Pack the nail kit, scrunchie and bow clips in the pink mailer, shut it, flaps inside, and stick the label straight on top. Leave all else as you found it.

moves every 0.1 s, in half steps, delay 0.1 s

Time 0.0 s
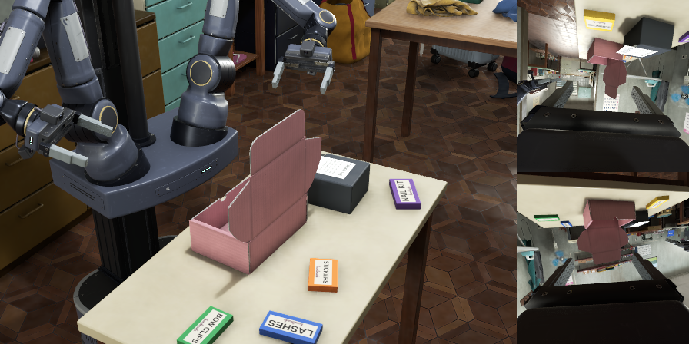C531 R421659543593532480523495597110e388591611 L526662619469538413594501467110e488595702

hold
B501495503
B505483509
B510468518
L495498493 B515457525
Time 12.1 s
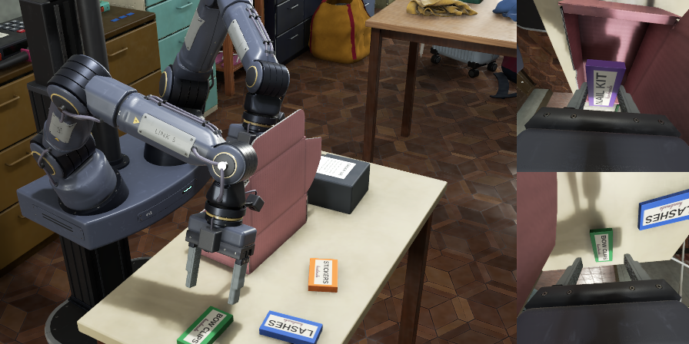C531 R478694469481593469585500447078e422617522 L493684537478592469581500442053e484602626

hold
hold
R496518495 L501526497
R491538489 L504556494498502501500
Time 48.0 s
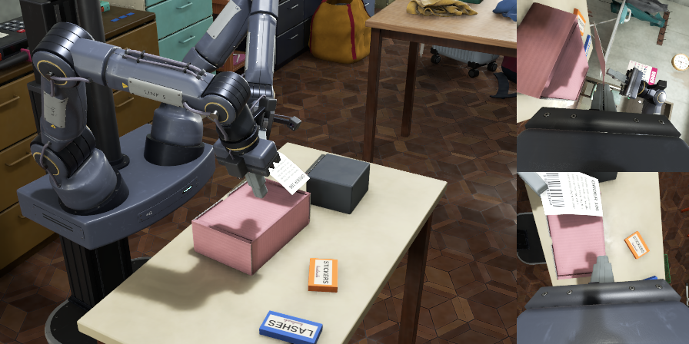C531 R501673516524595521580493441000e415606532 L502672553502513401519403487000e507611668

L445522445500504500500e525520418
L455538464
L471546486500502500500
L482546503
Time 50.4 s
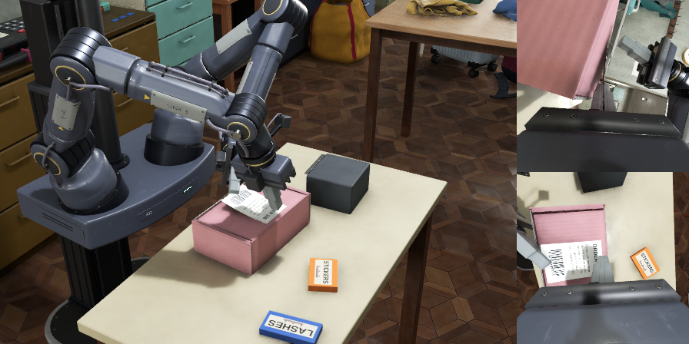C531 R509688527524595522582493443000e422609532 L487688541498513401518403487000e518622643

R498516501 L498494501
L498492501500500500500
L498490501
L495492504
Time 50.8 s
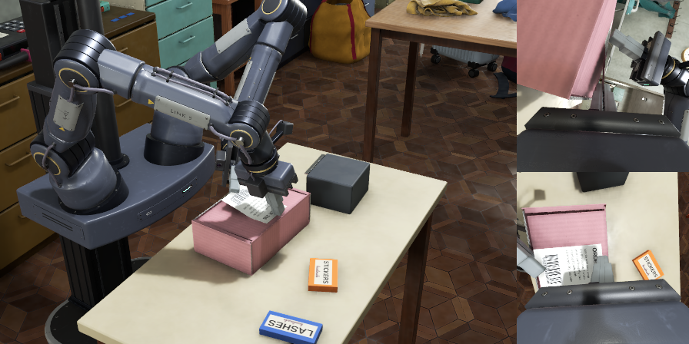C531 R510691528524595522581492442000e423610532 L487687541498513401518402487001e517622643

L481494517500502500500e498496512
L467494531502504499500e495492513
L456496540501504497500e491484510
L452502541501504497500
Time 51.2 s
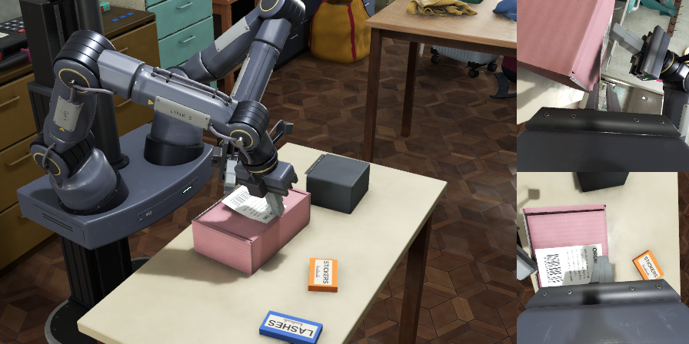C531 R510691528524595522581492442000e423610532 L484686544497514401518403486012e516620645

L468532522502504499500
L486560497502504499500
L502554484
R496508502 L513530484500502500500e523536488
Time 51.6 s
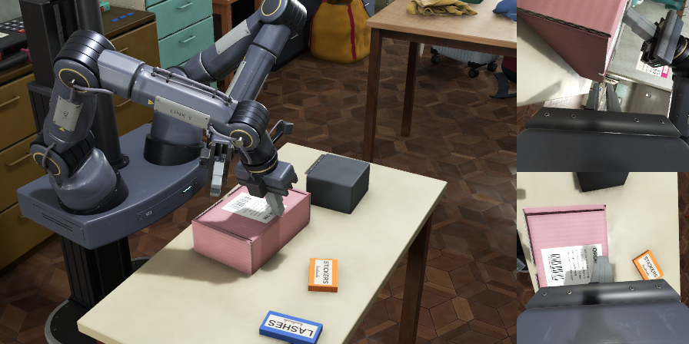C531 R510691528524595522581492442000e423610532 L477693549494515401516403484012e518624640

R486510508 L511512491
R476510516
R468510522 L500498500
R465512525
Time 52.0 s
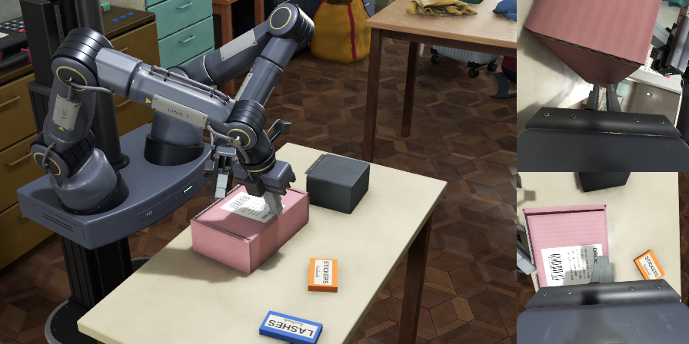C531 R509691529525594521581491442000e422609532 L478697547492515401516403484012e522629638

R463512526
R461512527
R461512527
R463512526
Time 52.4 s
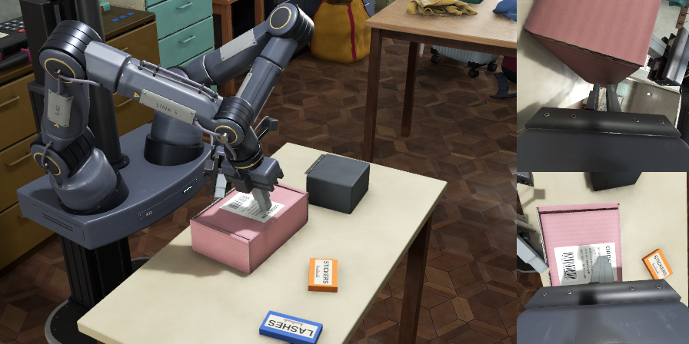C531 R503691533526594521581491442000e416606534 L478697547492515401516403484012e522629638

R461512527
R462512529
R462512529
R463512526 L506498498499498498500
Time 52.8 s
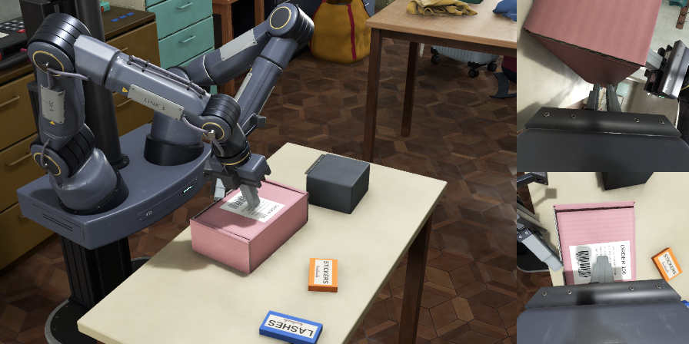C531 R497691537526594521581490442000e411603536 L478697547492515401516403484012e522629638

R463512526
R463512526
R473512520
hold
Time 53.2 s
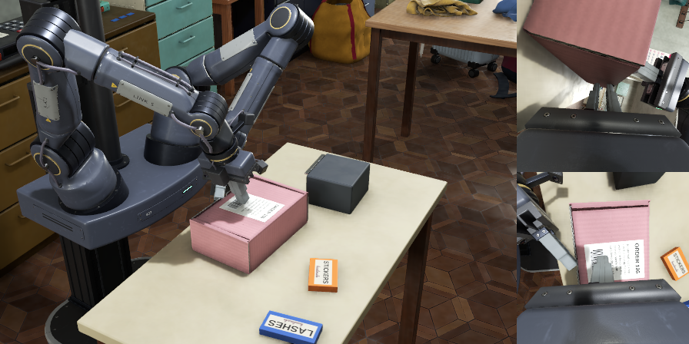C531 R492692540526594520581490442000e406601538 L478697547492515401515402484012e522629638

hold
hold
R490488506 L510492513500498500538
R487464501502500504540 L516484533
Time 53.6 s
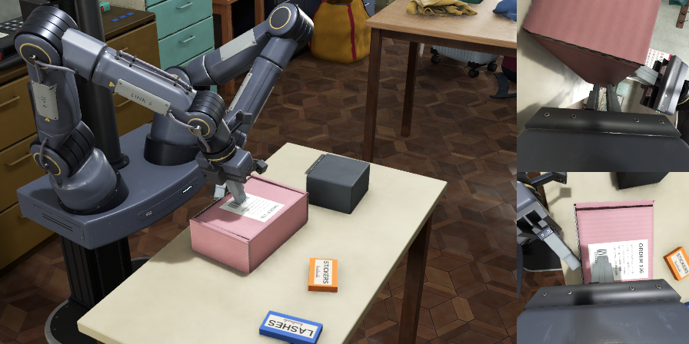C531 R490692542526594521581491442000e406600538 L478697547492515401515402484012e522629638

R481440480501500502540 L520474554
R469434461501500502540 L527466565
R461442447500500500540 L531464565e471458598
R457448442500500500540 L532464562e462460598
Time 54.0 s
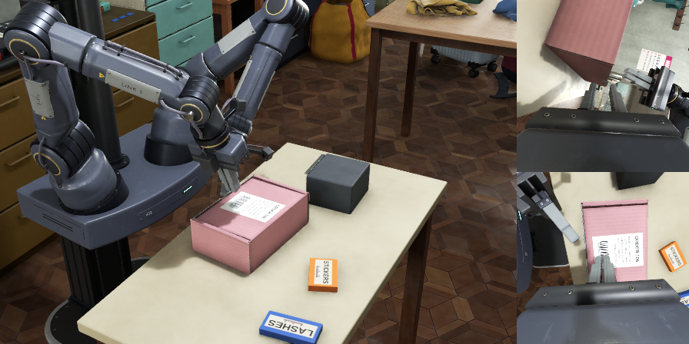C531 R486681537524595522581493442010e400599540 L483692557493515401515402484032e518622652

R462458449 L528472551e458464578
R472472464 L519480535e465474551
R485486480 L509488518
hold
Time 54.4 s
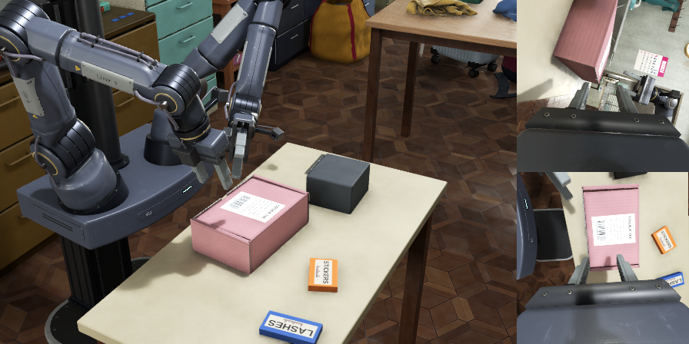C531 R479672527524595522581493442050e393598541 L489686568493515401515402484050e510614669

hold
hold
hold
hold
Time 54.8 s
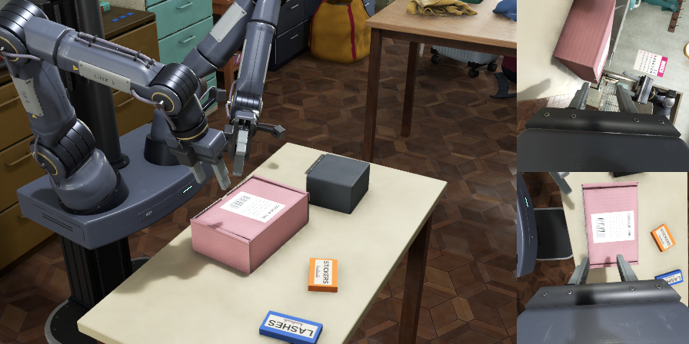C531 R478672526524595522581493442050e393598541 L489685569493515401515402484050e509614670

hold
hold
hold
hold
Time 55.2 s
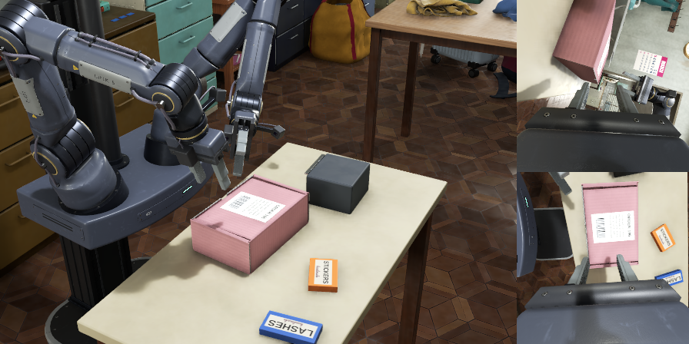C531 R478672526523595522581493442050e393598541 L489685569493515401515402484050e509614670

hold
hold
hold
hold
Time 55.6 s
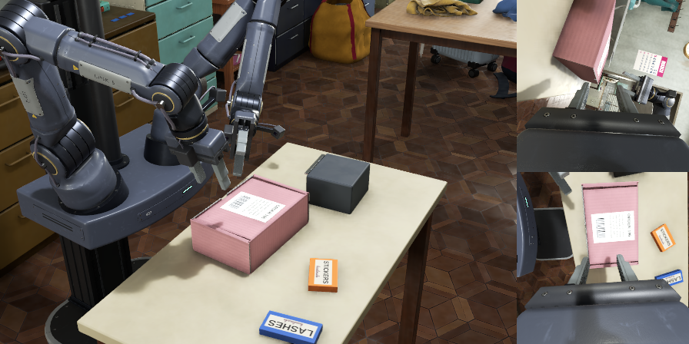C531 R478672526523595522581493442050e393598541 L489685569493515401515402484050e509614670

done
